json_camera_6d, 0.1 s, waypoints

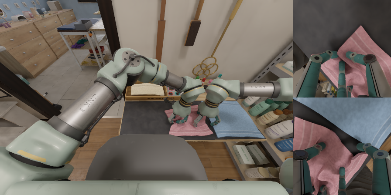R 326 134 571, 12 70 70, 0 71 -71, 89, tips 0 -55 147, 43 25 147, -45 27 146. L 166 132 575, -11 70 70, -1 -71 71, 22, tips 0 19 145, 17 -9 146, -15 -10 145. Base. Head 0 49. Camera 541, 0 -66 -75
{"right": {"position": [0.326, 0.134, 0.571], "rotation": [0.993, -0.081, -0.086, -0.003, 0.707, -0.707], "gripper": 0.089, "thumb": [0.000, -0.055, 0.147], "index": [0.043, 0.025, 0.147], "middle": [-0.045, 0.027, 0.146]}, "left": {"position": [0.166, 0.132, 0.575], "rotation": [-0.993, -0.073, -0.088, -0.010, -0.707, 0.707], "gripper": 0.022, "thumb": [0.000, 0.019, 0.145], "index": [0.017, -0.009, 0.146], "middle": [-0.015, -0.010, 0.145]}, "base": [0.000, 0.000, 0.000], "head": [0.000, 0.849]}

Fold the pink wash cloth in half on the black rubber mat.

{"right": {"position": [0.325, 0.135, 0.573], "rotation": [0.994, -0.079, -0.079, 0.000, 0.710, -0.705], "gripper": 0.101, "thumb": [0.000, -0.062, 0.147], "index": [0.046, 0.027, 0.147], "middle": [-0.057, 0.033, 0.146]}, "left": {"position": [0.165, 0.132, 0.576], "rotation": [-0.995, -0.060, -0.085, -0.017, -0.712, 0.702], "gripper": 0.023, "thumb": [0.000, 0.021, 0.146], "index": [0.016, -0.009, 0.145], "middle": [-0.017, -0.010, 0.146]}, "base": [0.000, 0.000, 0.000], "head": [-0.001, 0.849]}
